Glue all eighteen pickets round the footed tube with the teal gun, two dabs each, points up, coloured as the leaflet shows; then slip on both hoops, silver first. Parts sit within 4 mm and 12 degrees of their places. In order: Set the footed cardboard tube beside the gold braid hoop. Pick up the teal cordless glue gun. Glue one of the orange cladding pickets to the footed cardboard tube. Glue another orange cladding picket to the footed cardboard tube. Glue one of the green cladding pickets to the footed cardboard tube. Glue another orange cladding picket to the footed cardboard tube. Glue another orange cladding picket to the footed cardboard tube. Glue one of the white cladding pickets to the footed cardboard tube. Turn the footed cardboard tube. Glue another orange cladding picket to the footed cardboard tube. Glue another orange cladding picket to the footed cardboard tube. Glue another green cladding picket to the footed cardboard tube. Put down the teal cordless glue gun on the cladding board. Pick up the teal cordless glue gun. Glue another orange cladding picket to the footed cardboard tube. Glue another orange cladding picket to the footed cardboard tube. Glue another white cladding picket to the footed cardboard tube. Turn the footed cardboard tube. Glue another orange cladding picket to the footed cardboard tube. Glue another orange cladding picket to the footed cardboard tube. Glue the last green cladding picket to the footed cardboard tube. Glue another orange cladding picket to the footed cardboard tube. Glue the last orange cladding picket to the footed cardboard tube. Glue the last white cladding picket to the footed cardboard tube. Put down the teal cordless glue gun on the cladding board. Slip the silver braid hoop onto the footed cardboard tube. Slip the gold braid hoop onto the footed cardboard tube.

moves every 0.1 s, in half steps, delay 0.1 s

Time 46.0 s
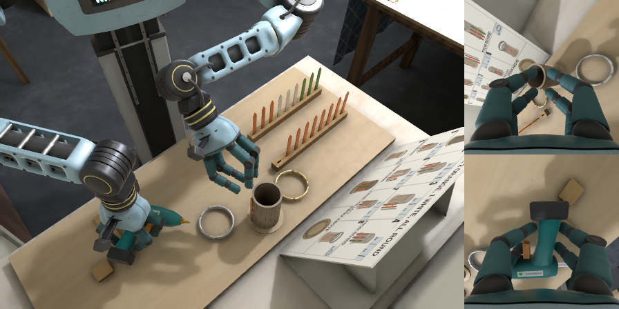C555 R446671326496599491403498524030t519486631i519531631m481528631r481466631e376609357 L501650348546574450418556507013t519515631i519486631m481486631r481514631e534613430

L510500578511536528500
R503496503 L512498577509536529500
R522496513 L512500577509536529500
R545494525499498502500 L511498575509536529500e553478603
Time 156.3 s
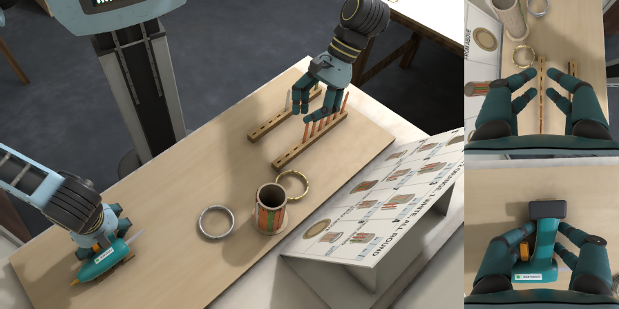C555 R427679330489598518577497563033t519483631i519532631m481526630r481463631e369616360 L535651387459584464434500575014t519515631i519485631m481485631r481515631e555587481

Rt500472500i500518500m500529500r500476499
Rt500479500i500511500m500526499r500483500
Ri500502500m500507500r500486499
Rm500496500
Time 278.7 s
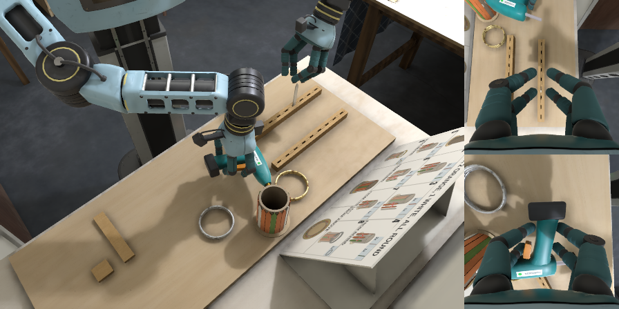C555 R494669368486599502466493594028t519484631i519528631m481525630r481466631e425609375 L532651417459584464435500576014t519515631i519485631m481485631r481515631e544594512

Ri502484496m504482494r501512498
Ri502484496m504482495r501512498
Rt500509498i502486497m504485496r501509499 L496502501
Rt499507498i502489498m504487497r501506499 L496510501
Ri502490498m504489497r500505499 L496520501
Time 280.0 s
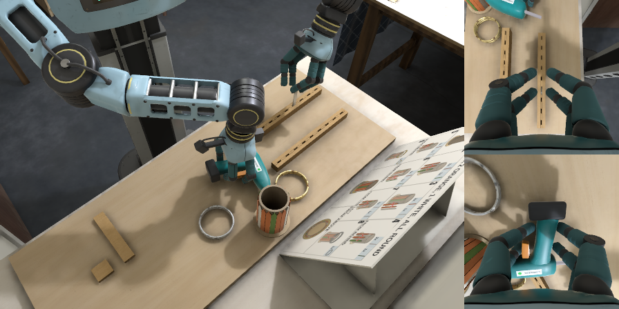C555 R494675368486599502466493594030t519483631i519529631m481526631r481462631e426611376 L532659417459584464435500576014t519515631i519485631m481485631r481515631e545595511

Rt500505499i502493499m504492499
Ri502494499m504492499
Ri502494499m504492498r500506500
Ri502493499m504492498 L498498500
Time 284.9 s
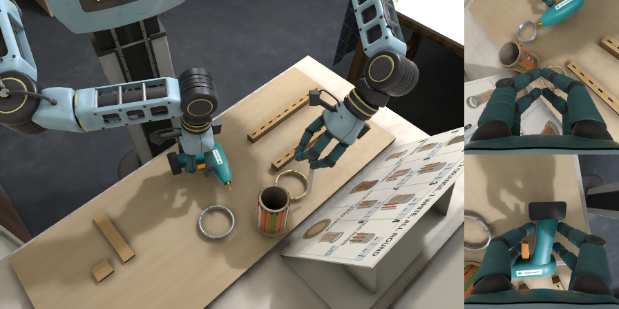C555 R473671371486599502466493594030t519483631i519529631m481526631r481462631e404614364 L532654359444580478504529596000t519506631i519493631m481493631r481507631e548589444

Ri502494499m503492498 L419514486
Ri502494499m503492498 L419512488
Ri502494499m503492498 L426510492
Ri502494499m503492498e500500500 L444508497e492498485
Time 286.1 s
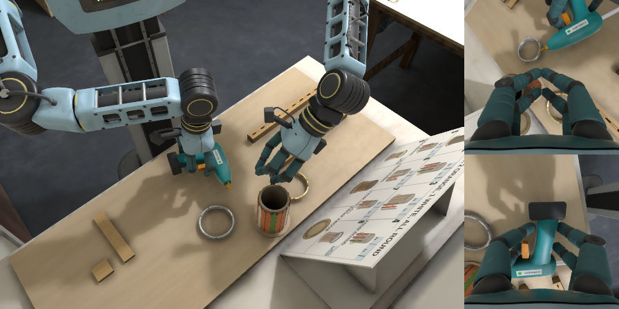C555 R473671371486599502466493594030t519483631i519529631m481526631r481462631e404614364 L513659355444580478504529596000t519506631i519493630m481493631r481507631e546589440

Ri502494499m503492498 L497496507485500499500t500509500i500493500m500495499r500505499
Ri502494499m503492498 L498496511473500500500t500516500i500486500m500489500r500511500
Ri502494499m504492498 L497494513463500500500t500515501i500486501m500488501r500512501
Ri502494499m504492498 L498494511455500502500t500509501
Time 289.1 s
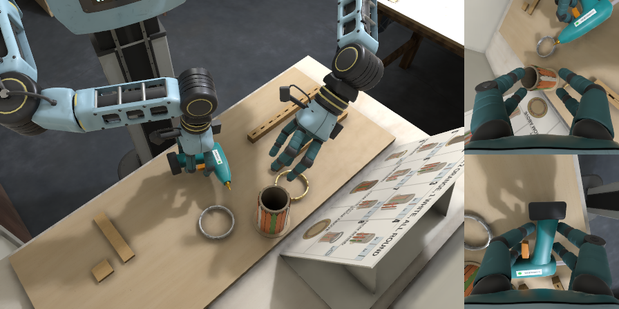C555 R472671371486599502466493594030t519483631i519529631m481526631r481462631e404614364 L523650356444574462504548588049t519533631i519467631m481467631r481533631e551589451

Ri502494499m504492498 L566502526541500499500
Ri502494499m504492498 L546498520529500500500
Ri502494499m504492498 L524498513516502498500
Ri502494499m504492498
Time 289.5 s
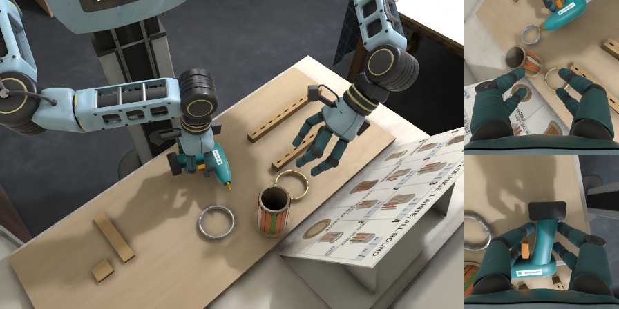C555 R472671371486599502466493594030t519483631i519529631m481526631r481462631e404614364 L533650359444580477504530595049t519533631i519467631m481467631r481533631e549587446

Ri502494499m504492498
Ri502494499m504492498
Ri502494499m504492498
Ri502494499m504492498
Ri502494499m504492498 L496498501500498500500t500502500i500497500m500498500r500502500
R485496489500510500500i502494499m504492498 L481490498501490504500t500514500i500486500m500486500r500514500
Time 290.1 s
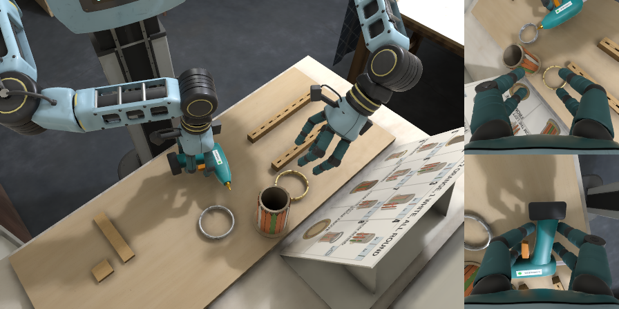C555 R472671371486599502466493594030t519483631i519529631m481526631r481462631e404614364 L533650359444580478504529595049t519533631i519467631m481467631r481533631e549587445

R467496475500522500500i502494499m504493498 L459480493500480510500t500521500i500479500m500479500r500521500
R451496458500536500500i502494499m504492498 L436468488500470516500
R441496450501544498500i502494499m504492498 L420462484499462521500
R438494447501546498500i502494499m504492499 L415464481499458523500
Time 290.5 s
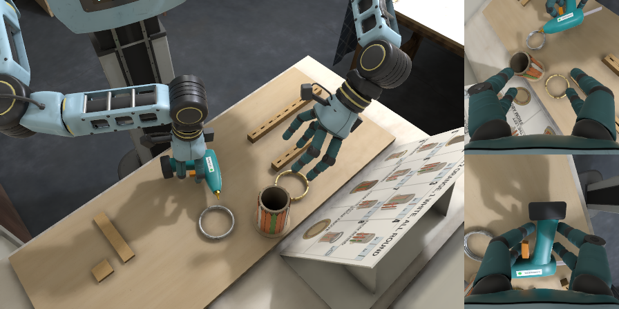C555 R467671366486599504480493598030t519483631i519529631m481526631r481462631e399614362 L526647358443577471491529595088t519553631i519449631m481449632r481551632e550586447

R436496447500548500500i502494499m504492499 L413472479499458523500e505488513
R438494445500548500500i502494499m504492498e441504493 L414484475499458523500e501488504
R438496445500548500500i502494499m504492498 L413494471499458523500e496488493
R438496445500546500500i502493499m504492498 L417510468499456523500
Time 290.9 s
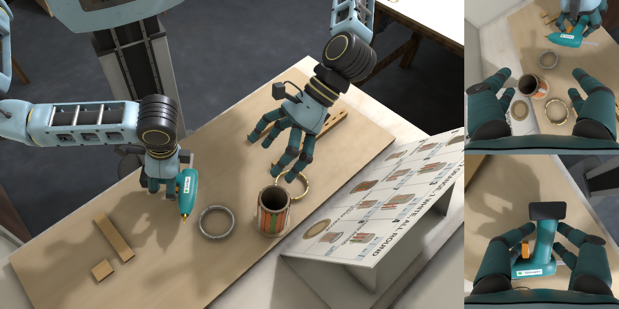C555 R457670357489599508508493599030t519483631i519529631m481526631r481462631e388615360 L512643353443569456463526589092t519554631i519446631m481446631r481554631e551584451

R438496447500546500500i502493499m504492498 L418520466499458523500
R438494447500546500500i502494499m504492498 L424534464499458523500
R438494447500548500500i502494499m504492498 L428542463499458523500
R438494447500548500500i502494499m504492498 L432550462499456523500
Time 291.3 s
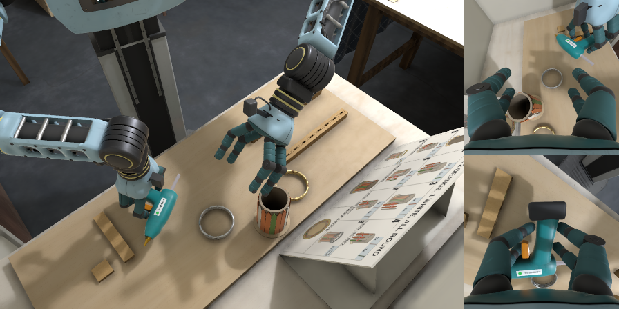C555 R446670347492599512536492593030t519483631i519529631m481526631r481462631e378615360 L499647346447562442439519577092t519554631i519446631m481446631r481554631e550583447

R438496447500548500500i502494499m504492498 L436556463499456523500
R438496447500546500500i502494499m504492498 L443562468499456523500
R436496447500546500500i502494499m504492498 L453570474499456523500
R441510450500542500500i502494499m504492498 L467576483499458521500
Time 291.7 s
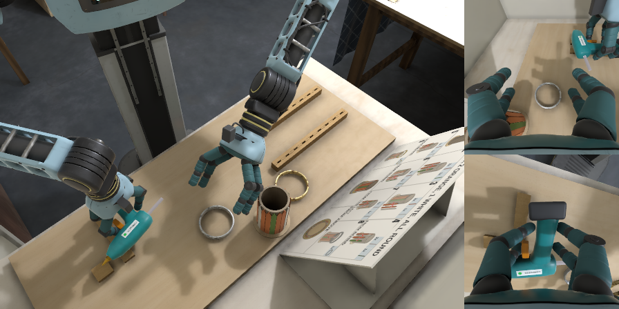C555 R436669337496599514561492579030t519483631i519529631m481526631r481462631e369614360 L488656339455555430419509559092t519554631i519446631m481446631r481554631e543582436

R447528457500536500500i502494499m504492498 L479578490498460519500
R462544470500524500500i502494499m504492498 L491562498499470513500
R480550484498514500500i502494499m504492498 L498536500499482506500
R493540497i502494499m504492498
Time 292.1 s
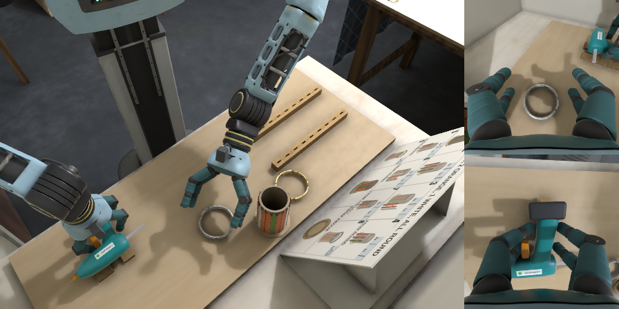C555 R427676330499599515576491565030t519483631i519529631m481526631r481462631e363615362 L485669337466550421408500539092t519554631i519446631m481446631r481554631e536588427

R500522502i502494499m503493498r500505499
Rt500502500i501497500m502497500r500502500
Rt500499500i500501500m500501500r500499500
Rt500497500i500503500m500503500r500498500
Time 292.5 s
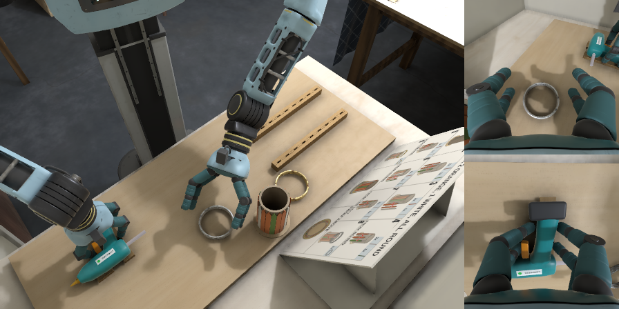C555 R427679330499599515576492564031t519483631i519529631m481526631r481461631e363616362 L485669337467550420408500539092t519554631i519446631m481446631r481554631e535588426

Rt500495500i500504500m500504500r500496500
Rt500480500i500513500m500512500r500488500
Rt500477500i500514500m500514500r500484500
Rt500483499i500508500m500511500r500490500
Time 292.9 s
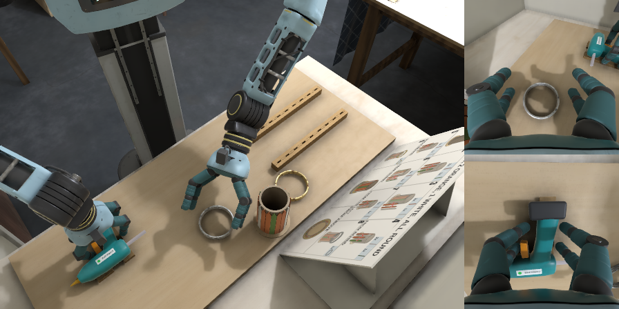C555 R427679330499599514576492564058t519465632i519540631m481536631r481451631e363616362 L485669337467550420408500539092t519554631i519446631m481446631r481554631e535588426

Rr500499500
Rr500506500
Rr500509500
Rr500509500
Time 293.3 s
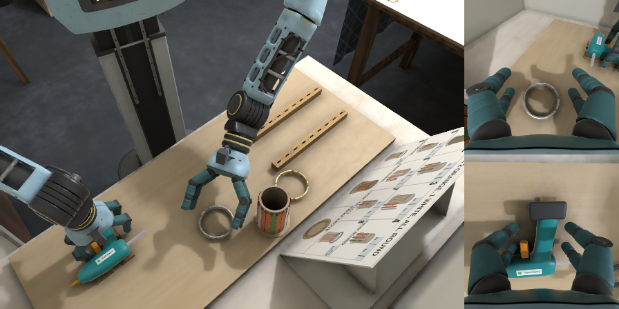C555 R427679330499599514576492564068t519458631i519543631m481542631r481450631e363616362 L485669337467550420408500539092t519554631i519446631m481446631r481554631e535588426

hold
hold
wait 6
Rt500498500i500502500m500502500r500498500
R499480502t500488500i500511500m500512500r500488500
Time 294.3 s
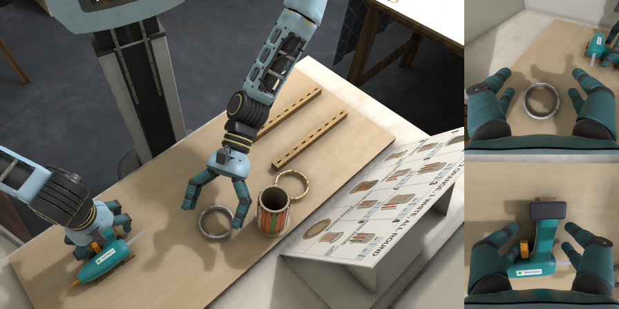C555 R427679330499599514576492564069t519458631i519543631m481542631r481458631e363616362 L485669337467550420408500539092t519554631i519446631m481446631r481554631e535588426

R499452502
R500416502
R500388502t500497500
R500378502
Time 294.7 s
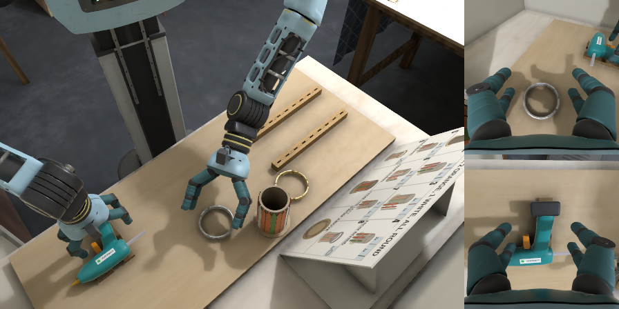C555 R427667330499599514576492564090t519446631i519553631m481553631r481447631e362612361 L485669337467550420408500539092t519554631i519446631m481446631r481554631e535588426

R499384502
R499418502
R500454502
hold
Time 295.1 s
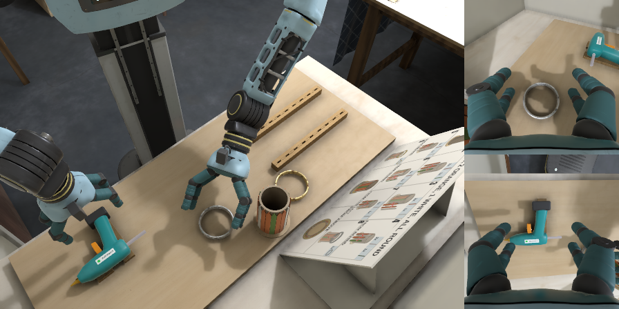C555 R427652330499599514576492564091t519446631i519553631m481553631r481446631e362607360 L485669337467550420408500539092t519554631i519446631m481446631r481554631e535588426

hold
hold
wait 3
R501498506 L501498504
hold
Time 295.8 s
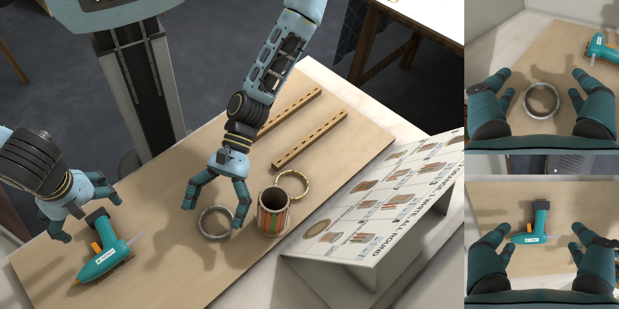C555 R427651330499599514576492564091t519446631i519553631m481553631r481446631e362607359 L485669337467550420408500539092t519554631i519446631m481446631r481554631e535588426

hold
hold
R500500502 L501518504
L501536504
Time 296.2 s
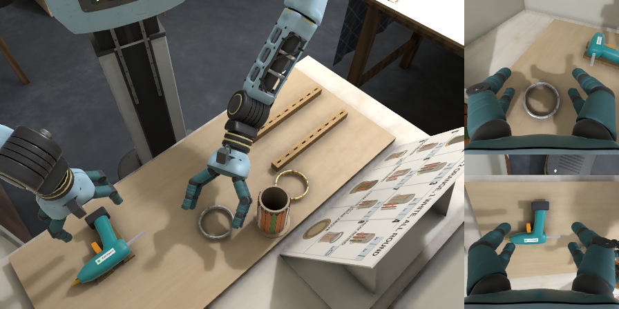C555 R428651330499599514576492564091t519446631i519553631m481553631r481446631e362607360 L485669337467550420408500539092t519554631i519446631m481446631r481554631e536589426

L501548506
L501546504
L501530504
hold
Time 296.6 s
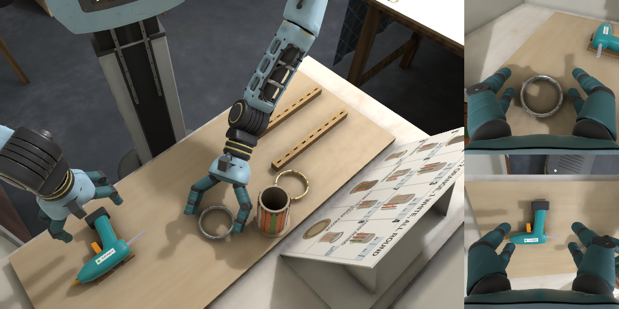C555 R428652330499599514576492564091t519446631i519553631m481553631r481446631e362607359 L485677337466550420408500539092t519554631i519446631m481446631r481554631e535596426

hold
Lt500493500i500506500m500505500r500495500
Lt500488500i500512500m500511500r500489500
Lm500511500r500489500
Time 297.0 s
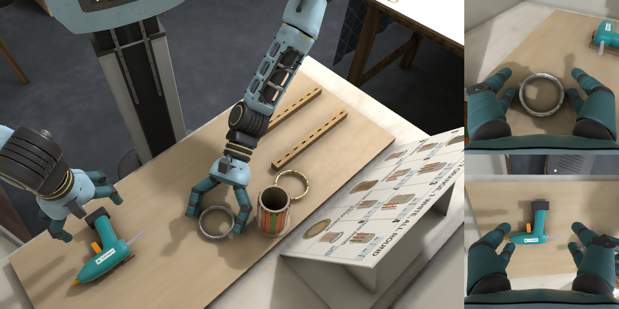C555 R428652330499599514576492564091t519446631i519553631m481553631r481446631e362607360 L485678337467550420408500539081t519548631i519451631m481450631r481550631e535597427

Li500505500m500504500r500496500
Li500503500m500499500r500501500
Lt500497500i500505500m500505500r500496500
Lt500494500i500510500m500511500r500489500
Lt500491500i500513500m500515500r500485500
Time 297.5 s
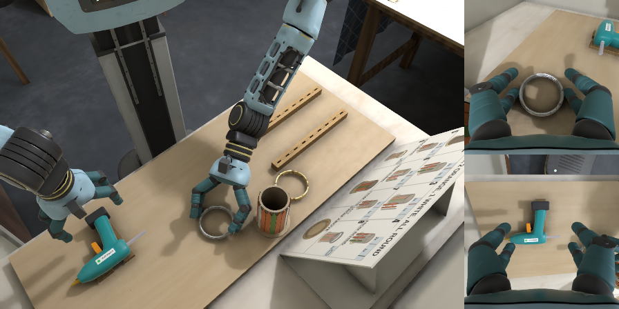C555 R428652330499599514576492564091t519446631i519553631m481553631r481446631e362607359 L485678337467550420408500539068t519542631i519458631m481454631r481546631e535596426

Lt500502500i500497500m500503500r500497500
Lr500497499
Li500492500r500496499
Lm500504500
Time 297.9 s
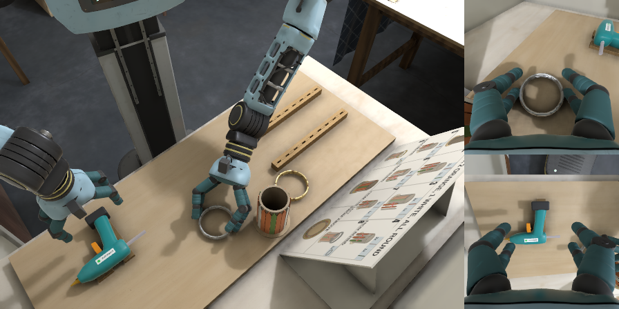C555 R428652330499599514576492564091t519446631i519553631m481553631r481446631e362607359 L485678337467550420408500539062t519540631i519462631m481455631r481545631e535596426

L500494502r500495500
L500474502500498500500m500505499r500494500
L500448502m500506499
L499414502498496500500r500493500
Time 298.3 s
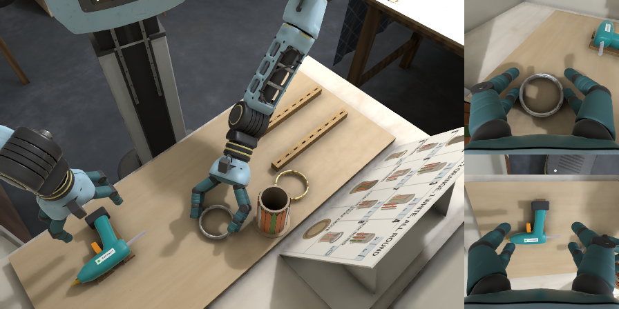C555 R428652330499599514576492564091t519446631i519553631m481553631r481446631e362607360 L485677337467550420408500538067t519542631i519458631m481455631r481545631e535596426

L500392502500494500500m500507500
L511380502500492500500r500492500
L529382501500492500500m500508501r500492501
L560406502500492500500r500491501
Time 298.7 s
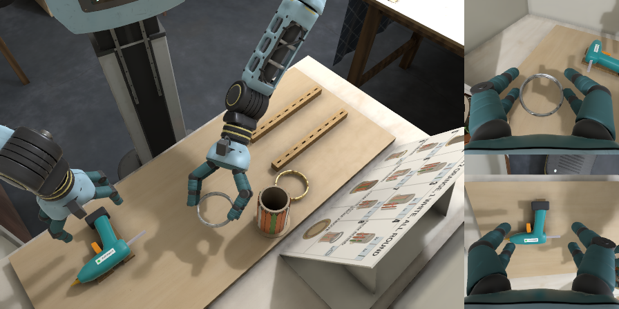C555 R428652330499599515576492564091t519446631i519553631m481553631r481446631e362607359 L486658337470550419406500535067t519542631i519458631m481455630r481545631e536576429

L594436505500492500500m500509501
L614466504500492500500m500509500r500490500
L620486505m500510500
L602496505500494500500
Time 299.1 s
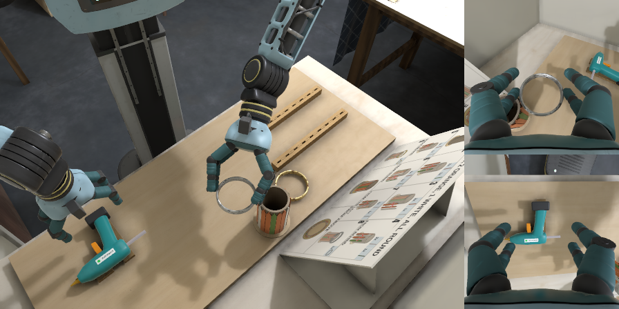C555 R427652330499599515576492564091t519446631i519553631m481553631r481446631e362607360 L499647338473550418405500531067t519542631i519458631m481456631r481544631e541571436

L579500506r500489500
R499498502 L546500504500496500500m500511500
L521498503
Lm500512500r500488500
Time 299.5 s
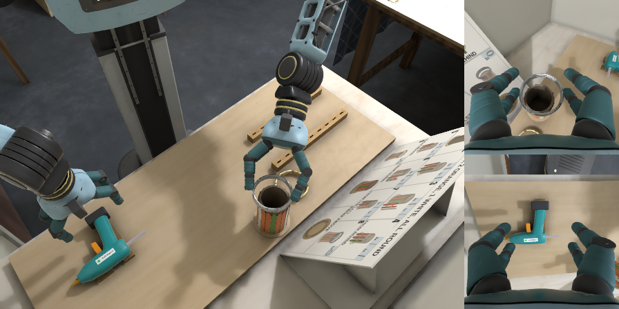C555 R428651330499599514576492564091t519446631i519553631m481553631r481446631e362607360 L514647338475550417404500528067t519542631i519458631m481456631r481544631e547576444

L500498502r500488499
Lm500513499r500487499
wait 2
L499508502m500514499r500486499
L497516505
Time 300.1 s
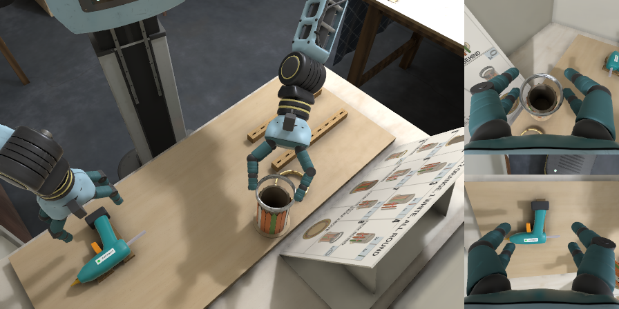C555 R428651330499599514576492564091t519446631i519553631m481553631r481446631e362607359 L515647338476550417404500528067t519542631i519458631m481456631r481544631e547576444

L499526504
L499532504m500515499r500485499
L499544502
L499554502
